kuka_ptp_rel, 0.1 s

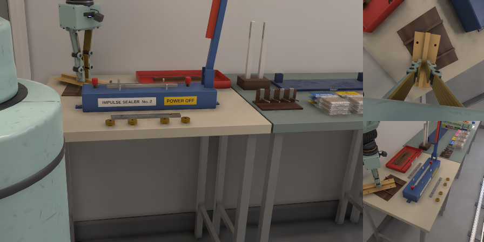R joints 10 55 91 0 33 123, 881 -146 43, 1 0 -100, -73 68 -1, 14. Torso joints 164. Base. Camera -530 -194 408, 91 -20 -36, -20 -98 4

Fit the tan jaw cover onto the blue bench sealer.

PTP_REL {A1 -0.01, A2 -0.32, A3 -0.35, A4 -0.17, A5 1.03, A6 0.14}
GRIP(8.9)
